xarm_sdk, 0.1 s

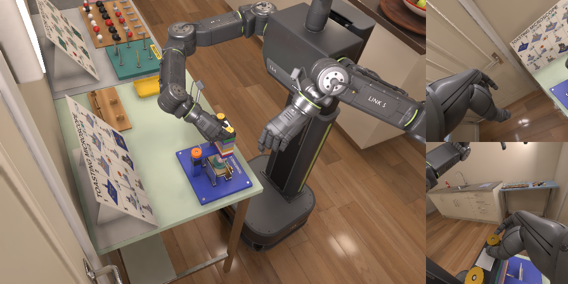R 424 70 244, -76 11 -64, 14 99 0, 16, tips 14 19 104, 13 59 105, 6 36 62, -9 34 55, -18 33 50. L 471 280 420, 0 0 -100, -100 4 0, 33, tips 13 -8 105, 12 -70 105, 5 -37 62, -9 -34 56, -18 -32 50. Base. Camera 926 606 1046, -41 -50 -76, -81 58 6
right.set_servo_cartesian([423.5, 70.2, 244.4, 179.9, -50.0, 171.8])
right.set_gripper_position(168)
right.move_thumb(13.5, 19.1, 104.4)
right.move_index(12.9, 59.0, 105.2)
right.move_middle(5.7, 36.4, 62.5)
right.move_ring(-8.5, 33.5, 55.3)
right.move_little(-17.7, 33.1, 49.7)
left.set_servo_cartesian([471.4, 280.1, 419.6, 179.9, -0.1, -92.4])
left.set_gripper_position(347)
left.move_thumb(13.0, -7.9, 104.5)
left.move_index(12.4, -70.2, 105.3)
left.move_middle(5.5, -36.7, 62.1)
left.move_ring(-8.6, -33.7, 55.7)
left.move_little(-18.2, -32.5, 49.9)
base.move(0.0, 0.0, 0.0)

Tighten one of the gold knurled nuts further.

right.set_servo_cartesian([424.3, 70.3, 243.0, 179.8, -49.9, 171.9])
right.set_gripper_position(112)
right.move_thumb(12.5, 23.1, 104.4)
right.move_index(12.8, 54.9, 105.2)
right.move_middle(5.7, 36.4, 62.6)
right.move_ring(-8.6, 33.9, 54.7)
right.move_little(-17.8, 33.1, 49.4)
left.set_servo_cartesian([471.5, 280.4, 419.5, 179.9, -0.1, -92.4])
left.set_gripper_position(344)
left.move_thumb(12.9, -8.3, 104.5)
left.move_index(12.4, -70.3, 105.3)
left.move_middle(5.5, -36.7, 62.2)
left.move_ring(-8.6, -33.7, 55.9)
left.move_little(-17.4, -32.3, 49.3)
base.move(-0.1, -0.1, 0.0)
